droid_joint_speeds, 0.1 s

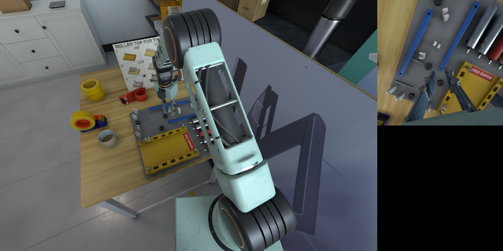R joints -22 49 -2 83 2 48 50, 569 204 101, -1 0 -100, -50 -86 0, 29. Torso joints 327. Camera -6 131 734, 59 -3 -80, -6 -100 0

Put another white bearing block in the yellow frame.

[0.41, 0.32, 0.17, -0.61, -0.18, 0.31, -0.98, 0.79, 0.000]
